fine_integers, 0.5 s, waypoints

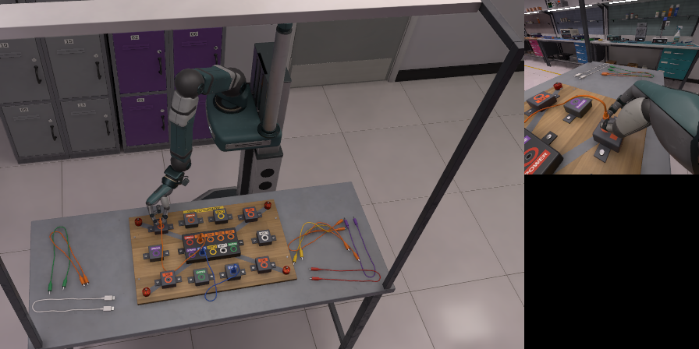R 393 402 65, -5 66 -75, 99 10 3, 0, tips 17 36 124, 17 57 125, 7 45 63. Base. Camera 459 1627 1846, -22 -60 -77, -97 22 10
39268,40247,6523,-16934,-18996,-6639,1,1657,3615,12386,1735,5749,12508,678,4485,6308,0,0,0

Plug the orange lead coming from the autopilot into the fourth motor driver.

39048,40106,6224,-16974,-19001,-6612,0,1760,5119,11884,1899,4300,11938,671,4486,6383,-4,0,-1
